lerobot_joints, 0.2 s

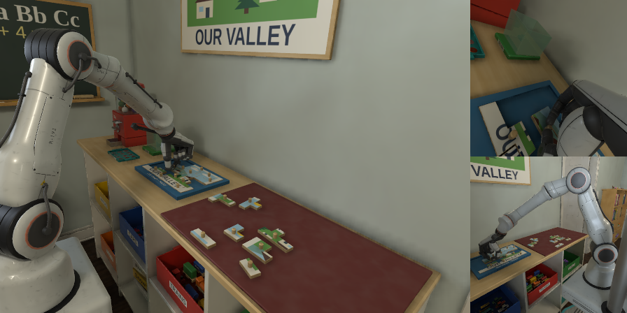R joints -32 19 105 -8 20 -2, 609 362 15, 3 1 -100, 86 51 3, 0, tips 24 50 155, 27 78 157, 9 63 95, -14 60 84, -31 58 76. Torso joints 355. Base. Camera 50 -639 479, 63 70 -33, 75 -65 5
{"j1.pos": -31.8, "j2.pos": 18.8, "j3.pos": 104.8, "j4.pos": -7.9, "j5.pos": 20.4, "j6.pos": -2.0, "grip.pos": 0, "thumb_x.pos": 24.4, "thumb_y.pos": 49.5, "thumb_z.pos": 154.5, "index_x.pos": 26.6, "index_y.pos": 78.1, "index_z.pos": 156.6, "middle_x.pos": 9.2, "middle_y.pos": 62.6, "middle_z.pos": 95.1, "ring_x.pos": -14.4, "ring_y.pos": 59.5, "ring_z.pos": 83.7, "little_x.pos": -30.7, "little_y.pos": 57.7, "little_z.pos": 75.9, "t1.pos": 355.1, "forward.pos": 0.0, "left.pos": 0.0, "turn_left.pos": 0.0}

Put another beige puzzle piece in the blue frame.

{"j1.pos": -31.8, "j2.pos": 18.8, "j3.pos": 104.7, "j4.pos": -8.0, "j5.pos": 20.5, "j6.pos": -1.9, "grip.pos": 0, "thumb_x.pos": 24.4, "thumb_y.pos": 48.5, "thumb_z.pos": 154.5, "index_x.pos": 26.6, "index_y.pos": 78.2, "index_z.pos": 156.5, "middle_x.pos": 9.2, "middle_y.pos": 62.6, "middle_z.pos": 95.3, "ring_x.pos": -14.5, "ring_y.pos": 59.4, "ring_z.pos": 83.7, "little_x.pos": -30.0, "little_y.pos": 57.9, "little_z.pos": 76.1, "t1.pos": 355.1, "forward.pos": -0.1, "left.pos": 0.0, "turn_left.pos": 0.0}
